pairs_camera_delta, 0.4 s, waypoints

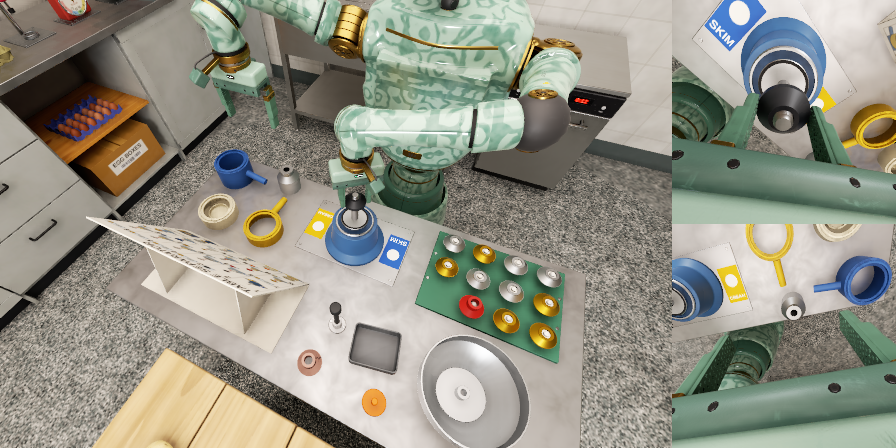R -193 -249 708, 5 56 82, -90 -33 28, 110. L 46 -59 738, 3 56 82, -98 17 -8, 52. Base. Camera 758, -4 -57 -82

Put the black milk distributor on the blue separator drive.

R: position x=+0 y=+0 z=+0 | L: position x=+1 y=+31 z=+47 rotation rx=-0.1 ry=-0.2 rz=+0.1 grip=-10 | base forward=+0 left=+0 turn_left=+0.0
